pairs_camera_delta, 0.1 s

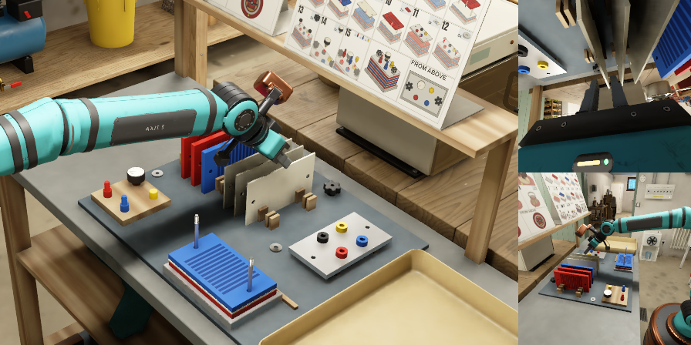R 45 -29 1819, 44 41 80, -66 -45 60, 22. Base. Camera 1146, 5 -82 -56

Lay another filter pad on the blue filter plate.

position x=+0 y=+16 z=+10 | base forward=+0 left=+0 turn_left=+0.0
